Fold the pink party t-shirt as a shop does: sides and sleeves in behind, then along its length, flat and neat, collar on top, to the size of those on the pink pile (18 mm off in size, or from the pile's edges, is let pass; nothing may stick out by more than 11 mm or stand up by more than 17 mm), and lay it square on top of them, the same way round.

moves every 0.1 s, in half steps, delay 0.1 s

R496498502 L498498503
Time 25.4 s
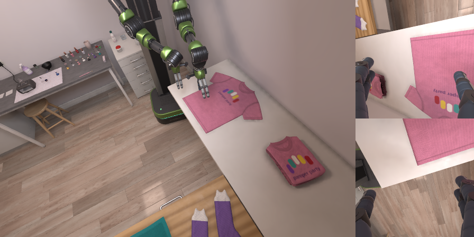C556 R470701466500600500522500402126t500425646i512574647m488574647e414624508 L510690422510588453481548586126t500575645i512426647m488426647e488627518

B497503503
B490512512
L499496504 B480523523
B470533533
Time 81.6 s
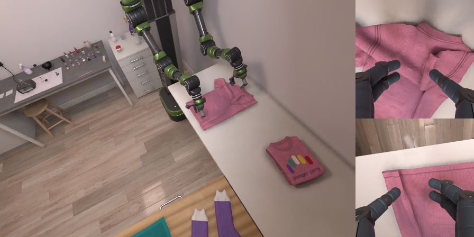C556 R503728407503600495461506592046t500468646i512531647m488531647e447692497 L574726461501600500571500429047t500533645i512469646m488468647e531703548

R469478564 L481466546
R469484564503500502500 L480470547
R468488566504500501500 L480474550
R468490566504500501500 L479478552
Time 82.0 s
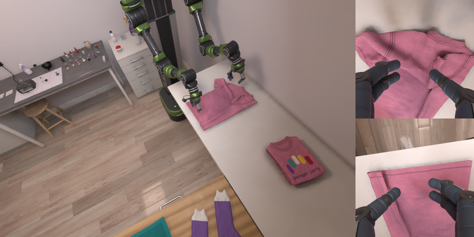C556 R497724420501600497461503592046t500468646i512531647m488531647e444699503 L571720469501600500571500429047t500533645i512469646m488468647e529706551

R467490568 L479480552
R467492568503500502500 L481482553
R468494566503500502500 L481486553
R471496563503500502500 L482490551
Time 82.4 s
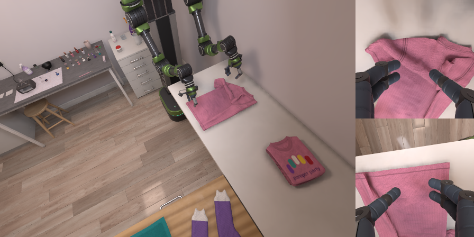C556 R492723431501600499461501592046t500468646i512531647m488531647e440706510 L568716478501600500571500429047t500533645i512469646m488468647e527709556

R473496557 L481492546
R478496546 L485494536
R484498535502500501500 L488496529
R490498520
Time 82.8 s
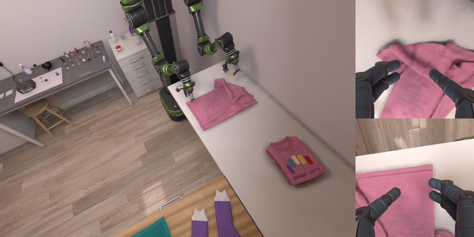C556 R488722440500600500461501592046t500468646i512531647m488531647e437710517 L565715485501600500571500429047t500533645i512469646m488468647e526712561

hold
hold
R499500502
hold
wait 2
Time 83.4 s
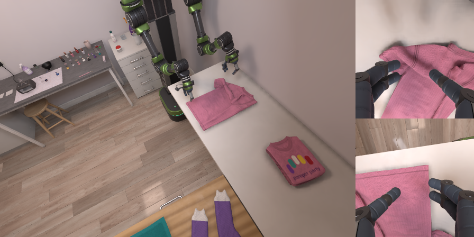C556 R487722442500600500461500592046t500468646i512531647m488531647e436711518 L564715487500600500571500429047t500533645i512469646m488468647e525713562

R501500498t500496500i500504500m500504500 L504502498t500505500i500495500m500495500
R502504497t500488500i500513500m500512500 L509508494t500509500i500491500m500491500
R506508492t500481500i500520500m500519500 L517514488500498500500
R509514492 L523520482
R511518488 L528526479498496499500
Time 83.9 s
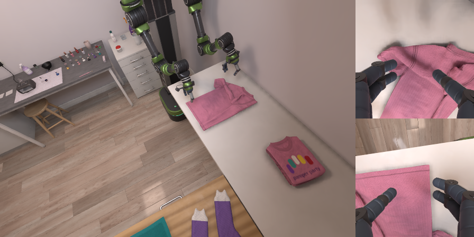C556 R487723441500600500461500592066t500458646i512541647m488541647e436711518 L566717486500600501571500429061t500540645i512462646m488462647e526712561

R511522488 L530532477
R511524488m500502500 L530536477497496500500
R511528488 L530538477
R510530490 L528540479500496500500
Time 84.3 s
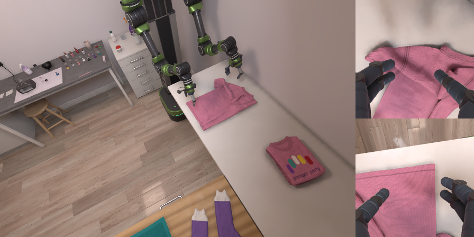C556 R490727439500600501461499592085t500448646i512551647m488550647e437710517 L571722481500600500572500431065t500541645i512460646m488460647e527712561

R510532490 L524542481500496500500
R509534492 L522544481500496500500
R508536493 L518546483
R506538495 L516548485498496499500
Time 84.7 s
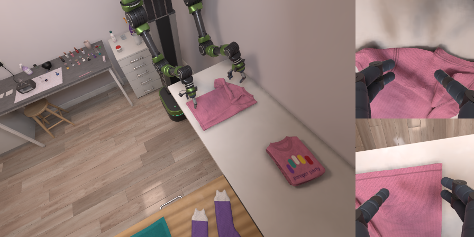C556 R491732437500600501461499592085t500448646i512551647m488551647e437710517 L575729478500600500574500432065t500541645i512460646m488460647e529711560

R505538496 L512550487
R504538498 L510548490
R504536498 L508544493500498500500
R503530500 L506534495
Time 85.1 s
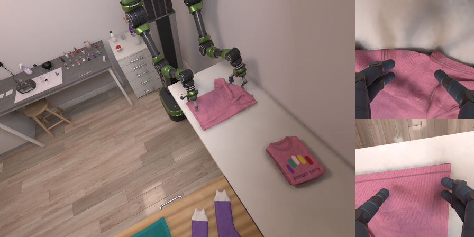C556 R493740436500600501461499592085t500448646i512551647m488551647e437711518 L578738475500600500575500434065t500541645i512460646m488460647e529711560

R502522501 L502526497
L501514498
R499504502
hold
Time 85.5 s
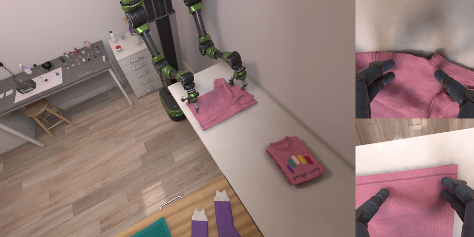C556 R493744436500600500461500592085t500448646i512551647m488551647e436711519 L579744474500600500575500434065t500541645i512460646m488460647e529711560

hold
L499500502
R499500502
R499502502 L499502502
hold
R499502502 L499502502
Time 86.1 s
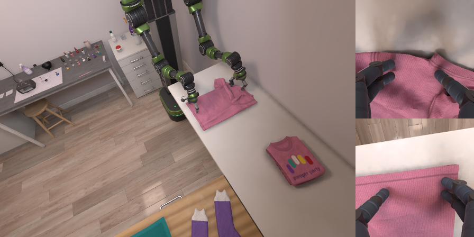C556 R493744436500600500461500592085t500448646i512551647m488551647e436711519 L579744474500600500575500434065t500541645i512460646m488460647e529711560

R499502502 L499502502
R499504502 L499502502
R499504502 L499502502
R499504502 L497502500
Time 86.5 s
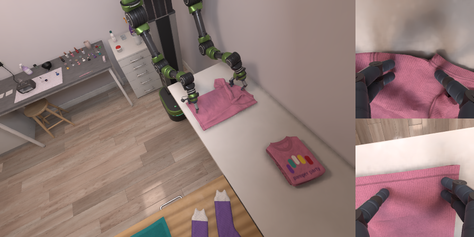C556 R493745436500600500461500592085t500448646i512551647m488551647e436711519 L579745474500600500575500434065t500541645i512460646m488460647e529711560

L497502500
R499502502 L499502502
R499502502 L499502502
R499502502 L499504502
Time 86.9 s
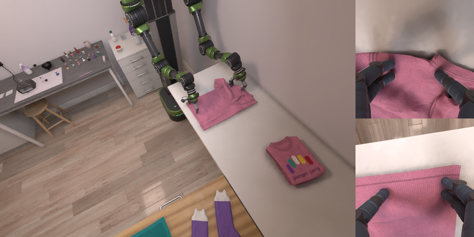C556 R493746436500600500461500592085t500448646i512551647m488551647e436712519 L579745474500600500575500434065t500541645i512460646m488460647e529711561

R499502502
hold
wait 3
L499500502
R499502502
